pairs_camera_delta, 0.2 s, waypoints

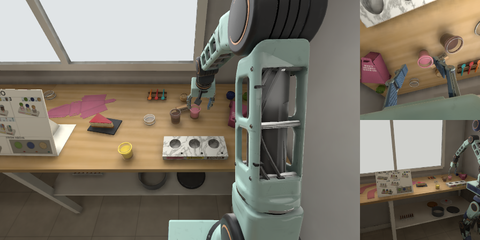R 96 -71 824, 1 41 91, -100 -4 3, 84. Base. Camera 1534, 0 -67 -74

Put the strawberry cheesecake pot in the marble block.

position x=-6 y=-1 z=+13 grip=-9
